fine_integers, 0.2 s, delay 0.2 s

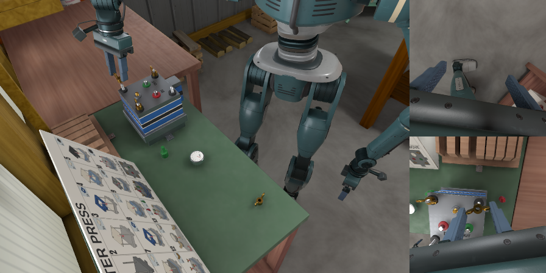R 396 -432 1065, 20 -3 -98, -17 -99 0, 43. L 97 327 495, -1 -1 -100, 99 -17 -1, 110. Camera 853 134 1533, -55 -35 -75, -46 88 -7
39611,-43236,106468,30977,-2656,3205,4289,9671,32743,49520,24022,20227,-149,11000

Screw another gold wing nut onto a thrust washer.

39618,-43265,105672,30767,-2621,3185,3323,9661,32747,49519,24021,20227,-150,11000
